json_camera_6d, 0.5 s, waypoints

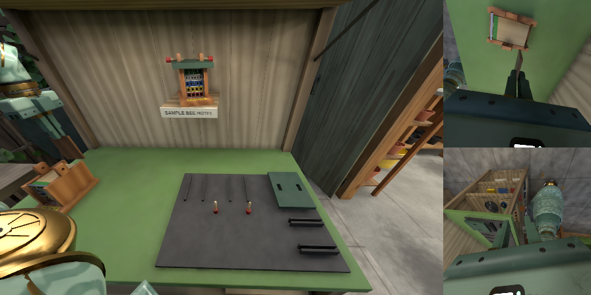R 560 254 159, -38 58 72, 6 80 -60, 31. L -522 -42 469, 9 83 55, 7 -56 83, 5. Base. Head 34 34. Camera 1337, 0 -82 -57
{"right": {"position": [0.560, 0.254, 0.159], "rotation": [0.922, 0.190, 0.337, 0.057, 0.795, -0.603], "gripper": 0.031}, "left": {"position": [-0.522, -0.042, 0.469], "rotation": [-0.994, 0.034, 0.105, 0.069, -0.557, 0.828], "gripper": 0.005}, "base": [0.000, 0.000, 0.000], "head": [0.589, 0.602]}

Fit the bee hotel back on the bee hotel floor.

{"right": {"position": [0.560, 0.254, 0.159], "rotation": [0.922, 0.190, 0.337, 0.057, 0.795, -0.604], "gripper": 0.031}, "left": {"position": [-0.584, -0.041, 0.492], "rotation": [-0.994, 0.023, 0.108, 0.077, -0.562, 0.823], "gripper": 0.000}, "base": [0.000, 0.000, 0.000], "head": [0.589, 0.602]}
